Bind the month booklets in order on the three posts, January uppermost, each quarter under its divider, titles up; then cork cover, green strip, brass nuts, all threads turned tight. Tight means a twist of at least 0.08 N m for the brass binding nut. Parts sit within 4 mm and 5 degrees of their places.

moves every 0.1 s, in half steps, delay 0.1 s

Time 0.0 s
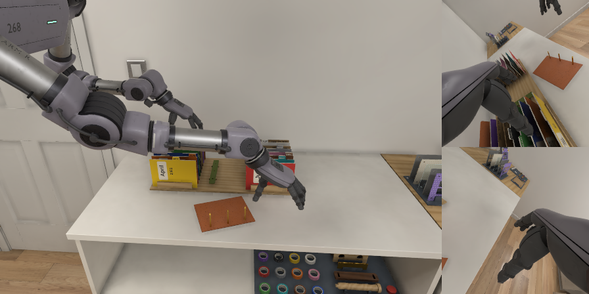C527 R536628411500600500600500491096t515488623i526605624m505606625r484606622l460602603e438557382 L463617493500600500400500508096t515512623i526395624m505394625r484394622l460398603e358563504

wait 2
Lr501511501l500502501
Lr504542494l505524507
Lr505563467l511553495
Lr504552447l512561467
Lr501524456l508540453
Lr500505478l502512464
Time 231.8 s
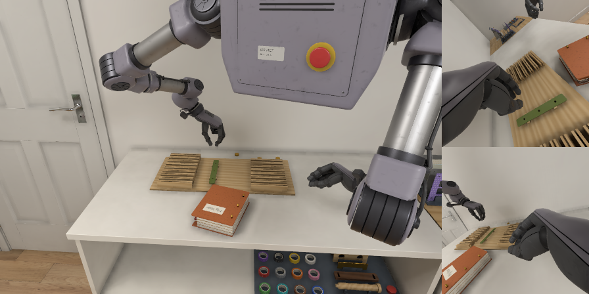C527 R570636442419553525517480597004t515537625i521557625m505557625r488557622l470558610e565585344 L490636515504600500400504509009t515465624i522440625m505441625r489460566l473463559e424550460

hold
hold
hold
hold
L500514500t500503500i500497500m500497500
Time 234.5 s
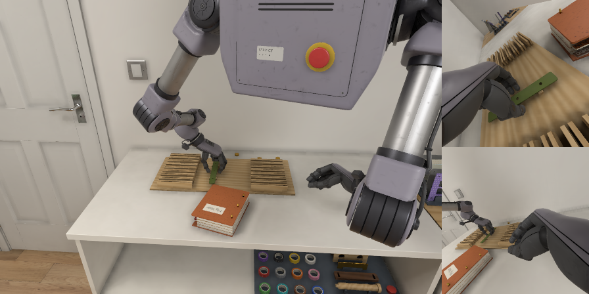C527 R569636441418552525516480597004t515537625i521557625m505557625r488557622l470558610e565585344 L489668514505600500400505508034t515478625i523429625m505428626r489460566l473463560e448580452

hold
Lt500496500i500503500m500504500
Lt500494500i500505500m500506500
hold
Lt500494500i500505500m500506500
Lt500495500i500505500m500506500
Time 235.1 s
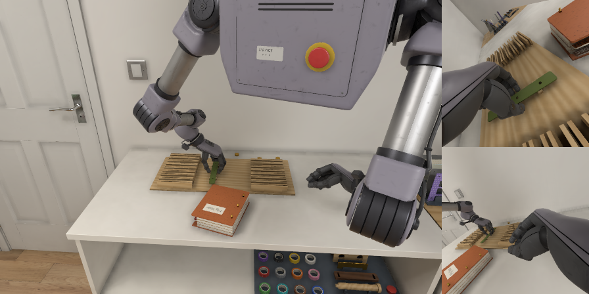C527 R569636441418552525516480597004t515537625i521557625m505557625r488557622l470558610e565585344 L489668514505600500400505508026t515474625i522432625m505433626r489460567l473463560e448580452

Lt500495500i500505500m500506500
Lt500500499i500505500m500500499
Lt500493498i500502499m500503498r500500499l500500499
Lt501488497i500503499m500505498r500500497l500500498
Lt501483495i500504498m500507497l500500497
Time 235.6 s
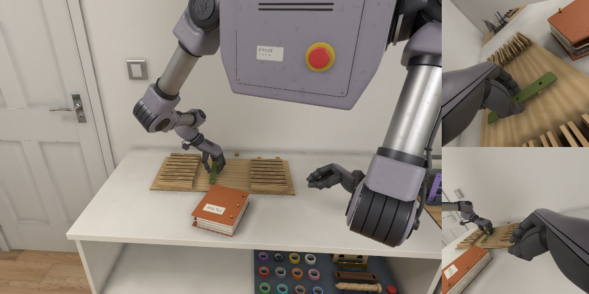C527 R569636441418552525516480597004t515537625i521557625m505557625r488557622l470558610e565585344 L489668514505600500400505508021t515473625i522437626m505436625r489460566l473463560e448580452

Lt501485496i500505498r500500497
Li500506498m500508497r500500497l500500497
L501494501r500500497
L501480501r500500497l500500498
L502466491500504500500r500500497l500500498
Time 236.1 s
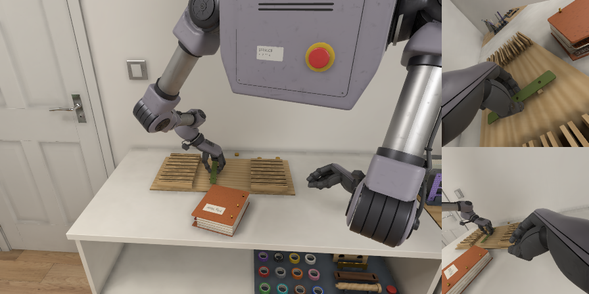C527 R569636441418552524516480597004t515537625i521557625m505557625r488557622l470558610e565585344 L489668514505600500400505508019t515470624i522436625m505437626r489460562l473463556e448580452

L506454473500510500500
L515454448500514500500r500499497l500499498
L522458425500516500500
L527464411500518500500
L529468404500518500500r500499499l500499498
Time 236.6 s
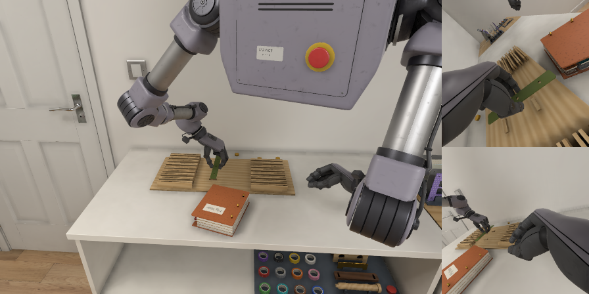C527 R569636441418552524516480597004t515537625i521557625m505557625r488557622l470558610e565585344 L493657504504600500402504518019t515470624i522436625m505437626r488459557l473462553e438573446

L529476404499516501500
L530480402497514500500
L531482401499514499500
L530486402500512500500
L531490401500510500500
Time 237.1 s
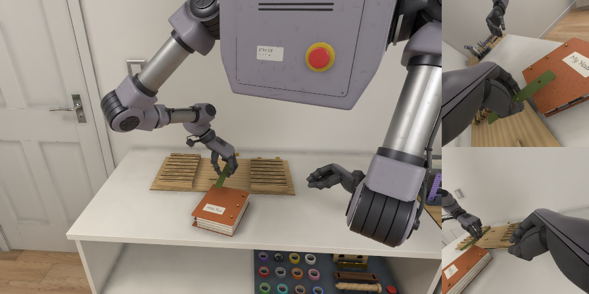C527 R569636441418552524516480597004t515537625i521557625m505557625r488557622l470558610e565585344 L501650478504600499405504532019t515470624i522436625m505437626r488458556l472461551e433570429

L531494401500508500500
L529496407
L525502417
L521508433
L515514451
